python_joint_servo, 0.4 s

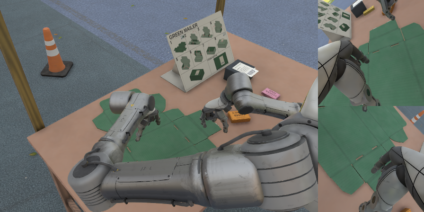R joints 9 28 -40 126 14 -95 43, 450 -154 96, -26 -2 -97, 95 17 -26, 50, tips 11 6 134, 16 96 135, 6 47 80, -11 43 72. L joints 51 38 -65 95 77 -52 -24, 611 56 108, -2 2 -100, -15 99 3, 71, tips 9 9 133, 16 -111 135, 7 -47 81, -11 -43 71. Torso joints 841. Base. Camera 24 559 938, 54 -51 -67, -69 -73 0
right.servo_j([0.161, 0.482, -0.704, 2.207, 0.248, -1.655, 0.746])
right.gripper.move(0.050)
right.move_thumb(0.011, 0.006, 0.134)
right.move_index(0.016, 0.096, 0.135)
right.move_middle(0.006, 0.047, 0.080)
right.move_ring(-0.011, 0.043, 0.072)
left.servo_j([0.886, 0.666, -1.129, 1.656, 1.336, -0.906, -0.423])
left.gripper.move(0.071)
left.move_thumb(0.009, 0.009, 0.133)
left.move_index(0.016, -0.111, 0.135)
left.move_middle(0.007, -0.047, 0.081)
left.move_ring(-0.011, -0.043, 0.071)
torso.move(0.841)
base.move(0.000, 0.000, 0.000)

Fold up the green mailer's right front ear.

right.servo_j([0.055, 0.472, -0.698, 2.201, 0.150, -1.681, 0.855])
left.servo_j([0.841, 0.589, -1.163, 1.529, 1.344, -0.854, -0.581])
left.move_thumb(0.009, 0.008, 0.134)
